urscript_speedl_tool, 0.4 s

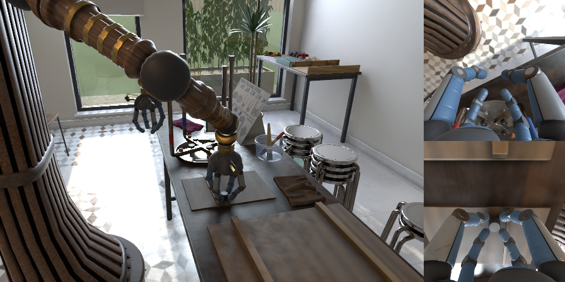R 52 652 996, 0 100 0, -87 0 50, 39, tips 0 -30 179, 30 0 179, 0 29 178, -30 0 179. L -305 576 1462, 0 100 0, -51 0 86, 51, tips 0 36 179, 36 0 178, 1 -36 179, -36 0 179. Base. Camera 685, 0 40 92, 100 -1 0

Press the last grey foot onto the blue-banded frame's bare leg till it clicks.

speedl(in_tool([0.000, -0.001, 0.000, 0.00, 0.00, 0.00]), a=5) # right
rq_move(242) # right
set_thumb([0.000, 0.026, -0.007]) # right
set_index([-0.028, 0.000, -0.009]) # right
set_middle([0.000, -0.027, -0.009]) # right
set_ring([0.028, 0.000, -0.009]) # right
speedl(in_tool([0.000, 0.000, 0.000, 0.00, 0.00, 0.00]), a=5) # left
rq_move(188) # left
set_thumb([0.000, 0.000, 0.000]) # left
set_index([0.000, 0.000, 0.000]) # left
set_middle([0.000, 0.000, 0.000]) # left
set_ring([0.000, 0.000, 0.000]) # left
set_base([0.000, 0.000, 0.000])
